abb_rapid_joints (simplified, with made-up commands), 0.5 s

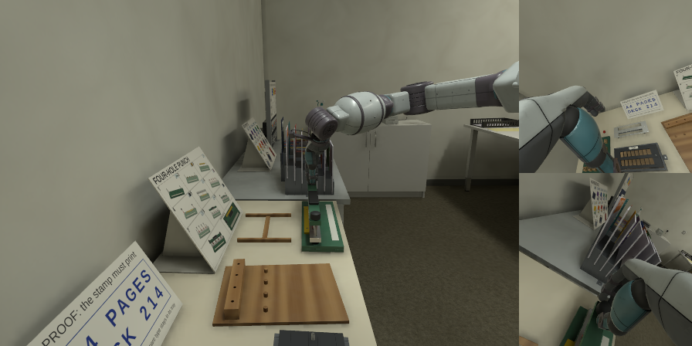R joints 80 81 -62 106 52 -104 125, 585 -643 122, 3 1 -100, -21 -98 -1, 22, tips 20 34 153, 34 77 154, 8 77 153. L joints 136 41 -71 99 76 -103 61, 724 149 590, 0 0 -100, -99 -12 0, 119, tips 22 14 152, 30 -130 154, 6 -130 154. Torso joints 448. Camera 868 541 479, -7 -96 -26, -100 8 -4
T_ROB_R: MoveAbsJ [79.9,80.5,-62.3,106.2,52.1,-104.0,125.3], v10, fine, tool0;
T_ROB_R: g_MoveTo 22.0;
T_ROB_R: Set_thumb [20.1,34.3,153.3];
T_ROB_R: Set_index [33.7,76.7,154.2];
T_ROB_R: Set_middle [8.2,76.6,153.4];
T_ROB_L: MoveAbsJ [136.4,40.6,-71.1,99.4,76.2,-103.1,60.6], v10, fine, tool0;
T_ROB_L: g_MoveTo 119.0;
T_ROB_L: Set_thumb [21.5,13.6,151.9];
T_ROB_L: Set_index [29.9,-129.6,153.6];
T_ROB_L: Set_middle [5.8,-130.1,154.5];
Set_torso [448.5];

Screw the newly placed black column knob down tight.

T_ROB_R: MoveAbsJ [80.5,76.2,-60.6,100.9,55.4,-113.2,134.2], v50, fine, tool0;
T_ROB_R: g_MoveTo 25.5;
T_ROB_R: Set_thumb [20.4,32.1,153.3];
T_ROB_R: Set_index [33.8,79.1,154.3];
T_ROB_R: Set_middle [8.5,78.3,153.7];
T_ROB_L: MoveAbsJ [136.3,40.6,-71.1,99.3,76.2,-103.0,60.6], v10, fine, tool0;
